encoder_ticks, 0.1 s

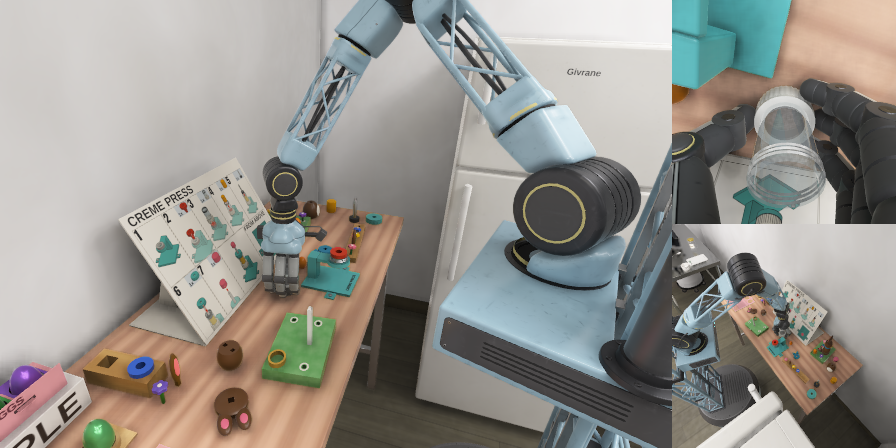R joints 20 46 32 119 -51 30 -69, 614 64 27, 0 0 -100, -50 86 0, 51, tips 0 -38 176, 30 23 178, 0 37 179, -30 24 178. Torso joints 582. Base. Camera 54 672 603, 50 -74 -45, -82 -57 3
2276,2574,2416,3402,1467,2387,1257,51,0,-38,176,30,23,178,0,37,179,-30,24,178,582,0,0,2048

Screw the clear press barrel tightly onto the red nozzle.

2292,2553,2438,3406,1489,2406,1240,37,0,-25,173,30,22,178,0,20,175,-30,20,177,582,0,0,2048
